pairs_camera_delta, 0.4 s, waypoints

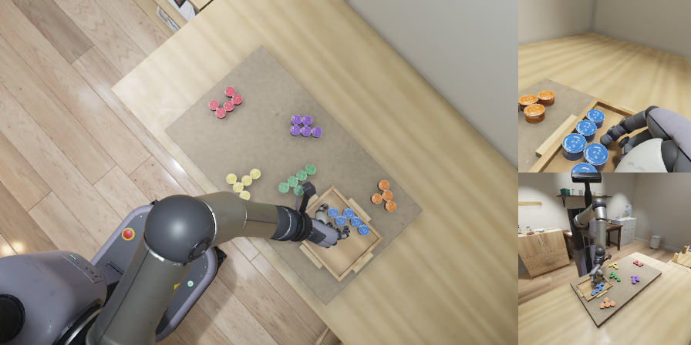R 176 107 946, 44 -30 85, 68 73 -9, 38, tips 12 4 105, 13 71 106, 5 37 54, -9 36 47. Base. Camera 998, 1 -13 -99

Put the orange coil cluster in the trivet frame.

position x=+0 y=-1 z=-10 grip=-2 thumb thumb_x=+0 thumb_y=+2 thumb_z=+0 index index_x=+0 index_y=+2 index_z=+0 middle middle_x=+0 middle_y=-1 middle_z=+9 ring ring_x=+0 ring_y=-2 ring_z=+7 | base forward=+0 left=+0 turn_left=+0.0
